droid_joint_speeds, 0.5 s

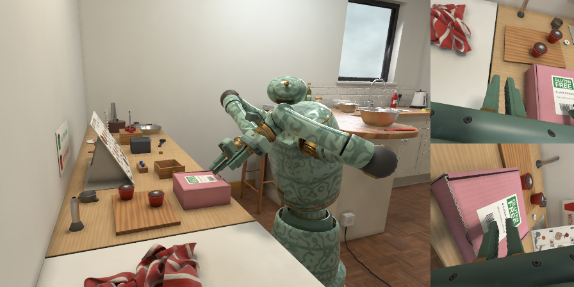R joints 142 -17 -108 93 -139 86 -2, 557 172 108, 77 14 -62, 62 4 79, 13. L joints 152 86 -105 129 -130 87 20, 558 377 192, 74 0 -67, 0 -100 0, 10. Torso joints 114. Base. Camera 831 1141 448, -27 -94 -23, -96 27 3

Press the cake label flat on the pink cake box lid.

[-0.08, -0.03, -0.06, -0.06, -0.05, -0.05, 0.03, 0.88, 0.00, 0.00, 0.00, 0.00, 0.00, 0.00, 0.00, 0.91, 0.000, 0.000, 0.000, 0.000]
